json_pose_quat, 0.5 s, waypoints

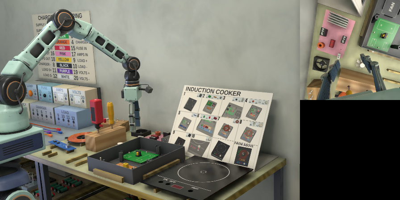R 584 -84 96, -1 0 -100, -85 -53 0, 79. Base. Camera -722 -1424 613, 71 67 -21, 68 -73 -7
{"arm": {"position": [0.584, -0.084, 0.096], "rotation": [0.000, -0.875, 0.485, 0.004], "gripper": 0.079}, "base": [0.000, 0.000, 0.000]}

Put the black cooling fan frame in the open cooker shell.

{"arm": {"position": [0.696, 0.000, 0.083], "rotation": [0.003, -0.725, 0.689, 0.002]}}
